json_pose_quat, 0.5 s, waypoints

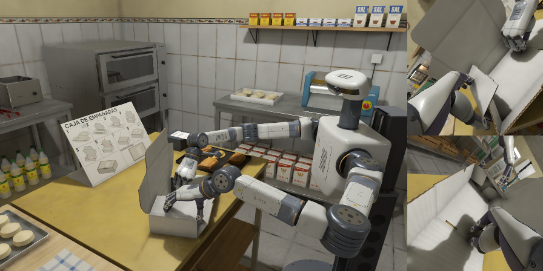R 687 75 897, 23 7 -97, 14 98 10, 0, tips 10 31 124, 21 44 123, 7 43 124, -12 44 120, -27 49 109. L 665 306 968, 23 0 -97, -89 41 -21, 96, tips 15 10 123, 19 -105 124, 4 -104 125, -13 -99 122, -28 -99 105. Base. Camera 573 1088 1568, 4 -92 -38, -100 -4 1
{"right": {"position": [0.687, 0.075, 0.897], "rotation": [0.114, 0.075, 0.990, 0.043], "gripper": 0.000, "thumb": [0.010, 0.031, 0.124], "index": [0.021, 0.044, 0.123], "middle": [0.007, 0.043, 0.124], "ring": [-0.012, 0.044, 0.120], "little": [-0.027, 0.049, 0.109]}, "left": {"position": [0.665, 0.306, 0.968], "rotation": [0.098, -0.539, 0.834, -0.062], "gripper": 0.096, "thumb": [0.015, 0.010, 0.123], "index": [0.019, -0.105, 0.124], "middle": [0.004, -0.104, 0.125], "ring": [-0.013, -0.099, 0.122], "little": [-0.028, -0.099, 0.105]}, "base": [0.000, 0.000, 0.000]}

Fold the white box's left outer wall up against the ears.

{"right": {"position": [0.687, 0.077, 0.882], "rotation": [0.108, 0.070, 0.991, 0.044], "thumb": [0.018, 0.063, 0.112], "index": [0.019, 0.032, 0.117], "middle": [0.005, 0.039, 0.121], "little": [-0.027, 0.048, 0.109]}, "left": {"position": [0.628, 0.337, 0.966], "rotation": [0.085, -0.594, 0.770, -0.217], "thumb": [0.015, 0.011, 0.123], "index": [0.021, -0.104, 0.125], "ring": [-0.013, -0.105, 0.122], "little": [-0.028, -0.103, 0.103]}}
